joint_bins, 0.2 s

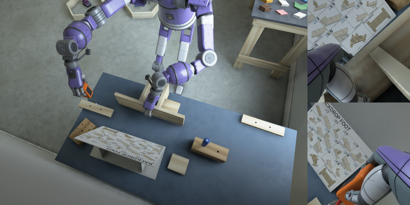R joints 116 24 -59 41 73 -72 -13, 728 -207 333, 2 -1 -100, 91 42 2, 33, tips 23 23 124, 15 73 125, 3 70 125, -12 70 121. L joints 81 27 -61 83 34 -66 40, 626 82 88, 0 1 -100, -98 18 0, 44, tips 15 -17 124, 21 -76 125, 4 -76 125, -13 -77 122. Torso joints 425. Base. Camera 1015 355 1194, -36 -22 -91, -37 93 -8

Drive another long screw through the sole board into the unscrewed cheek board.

128 128 128 128 128 128 128 49 128 128 128 128 128 128 128 128 128 128 128 128 128 128 128 128 128 128 128 90 129 124 128 128 132 128 128 132 128 128 132 128 128 128 128 128
